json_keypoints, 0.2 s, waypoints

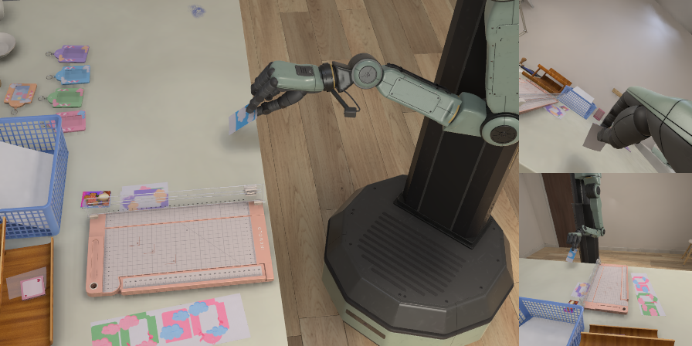R 380 -356 116, 50 -50 -71, 50 -50 71, 0, tips 19 48 149, 22 66 151, 8 53 80, -13 50 71. Camera 1242 337 1173, -51 -40 -76, -63 78 1
{"arm": {"points": [319.2, -296.7, 200.7, 374.6, -351.3, 108.7, 384.7, -361.2, 122.8], "thumb": [19.4, 48.3, 149.3], "index": [21.8, 66.0, 151.0], "middle": [8.0, 52.7, 80.1], "ring": [-13.4, 50.2, 71.0]}}

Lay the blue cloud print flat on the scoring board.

{"arm": {"points": [342.9, -296.5, 208.7, 397.3, -350.3, 115.7, 407.4, -360.5, 129.7], "thumb": [19.6, 56.1, 146.8], "index": [23.0, 56.9, 148.1], "middle": [8.0, 52.6, 80.7], "ring": [-13.3, 50.4, 70.7]}}
